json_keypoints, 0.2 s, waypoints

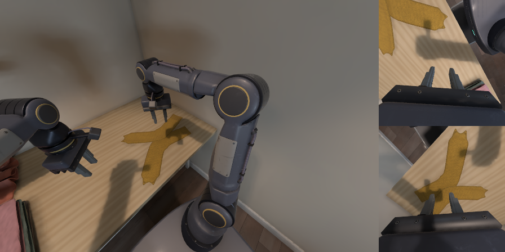R 448 -229 332, 0 0 -100, 47 88 0, 36. L 397 70 332, 0 0 -100, -85 53 0, 36. Base. Head -40 45. Camera 35 -55 723, 54 -45 -71, -64 -77 0
{"right": {"points": [447.7, -229.5, 451.6, 435.1, -253.8, 331.5, 461.0, -204.6, 331.8]}, "left": {"points": [397.9, 70.2, 452.3, 373.7, 85.2, 332.4, 421.3, 55.4, 332.2]}, "base": [0.0, 0.0, 0.000], "head": [-0.699, 0.787]}

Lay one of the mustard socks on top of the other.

{"right": {"points": [447.7, -228.7, 451.9, 435.1, -253.1, 331.8, 460.6, -203.7, 331.9]}, "left": {"points": [397.4, 71.5, 452.4, 373.5, 86.5, 332.4, 421.0, 56.6, 332.3]}, "base": [9.8, -71.6, -0.017]}
